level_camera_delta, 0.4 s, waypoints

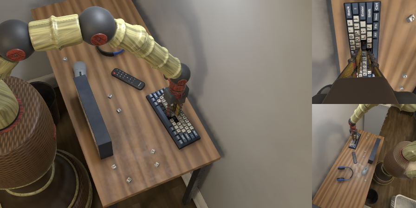R 144 1348 785, 0 100 0, -87 0 -50, 20. Base. Camera 1401, 4 85 52, 100 -5 0

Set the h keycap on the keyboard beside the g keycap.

R500497500500500500480 B500500500
